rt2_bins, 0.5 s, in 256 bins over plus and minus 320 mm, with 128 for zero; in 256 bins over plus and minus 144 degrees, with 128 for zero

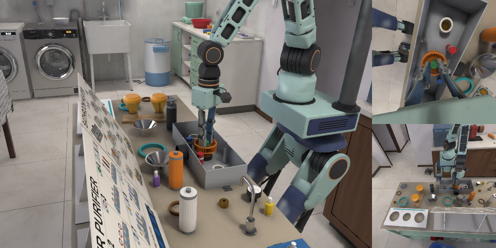R 393 56 894, 0 0 -100, 84 54 1, 21. Base. Camera 754 910 1361, -29 -86 -41, -95 31 2

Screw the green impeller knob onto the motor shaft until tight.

0 128 128 128 128 128 96 235 128 128 128
